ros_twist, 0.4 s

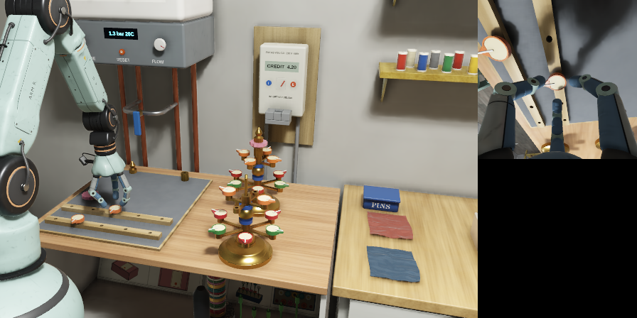R 368 -12 62, 0 -6 -100, 77 -64 4, 44, tips 0 -30 146, 26 15 146, -26 15 146. Base. Camera -695 -660 676, 90 23 -38, 25 -97 0

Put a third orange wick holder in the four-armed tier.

twist: {linear: {x: 0.002, y: -0.005, z: -0.054}, angular: {x: 0.00, y: 0.00, z: -0.03}}
gripper: {position: 0.044}
thumb: {thumb_x: 0.000, thumb_y: 0.000, thumb_z: 0.000}
index: {index_x: 0.000, index_y: 0.000, index_z: 0.000}
middle: {middle_x: 0.000, middle_y: 0.000, middle_z: 0.000}
cmd_vel: {linear: {x: 0.000, y: 0.000}, angular: {z: 0.000}}
